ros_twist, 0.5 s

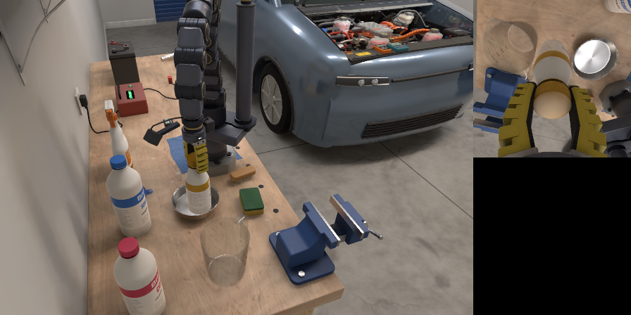R 346 156 313, 1 0 -100, -52 -86 -1, 33. Camera 820 480 765, -71 -33 -62, -43 90 1

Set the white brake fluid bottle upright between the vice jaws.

twist: {linear: {x: -0.126, y: 0.254, z: 0.018}, angular: {x: -0.01, y: 0.00, z: 1.23}}
gripper: {position: 0.024}
